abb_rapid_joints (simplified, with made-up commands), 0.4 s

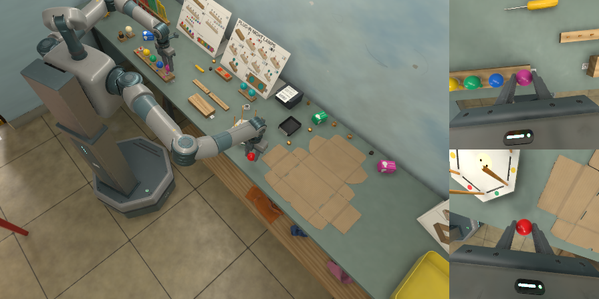R joints 86 118 -97 91 -88 79 -20, 180 -818 64, 0 0 -100, -13 -99 0, 43. L joints 97 3 -103 101 94 -76 80, 494 -105 84, 0 -1 -100, -29 -96 1, 42. Torso joints 641. Base. Camera -550 -1046 1364, 46 24 -85, 48 -88 1
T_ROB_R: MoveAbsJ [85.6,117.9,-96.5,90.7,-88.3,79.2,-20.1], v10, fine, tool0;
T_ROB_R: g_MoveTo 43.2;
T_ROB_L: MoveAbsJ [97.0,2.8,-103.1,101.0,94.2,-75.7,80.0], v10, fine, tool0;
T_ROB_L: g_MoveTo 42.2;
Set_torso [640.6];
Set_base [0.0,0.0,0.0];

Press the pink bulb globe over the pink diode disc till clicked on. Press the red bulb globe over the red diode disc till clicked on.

T_ROB_R: MoveAbsJ [85.6,117.8,-96.7,90.7,-88.3,79.1,-20.1], v10, fine, tool0;
T_ROB_R: g_MoveTo 33.6;
T_ROB_L: MoveAbsJ [96.8,4.7,-103.2,103.9,93.4,-76.1,81.1], v50, fine, tool0;
T_ROB_L: g_MoveTo 32.3;
Set_torso [641.5];
Set_base [0.0,0.1,0.0];
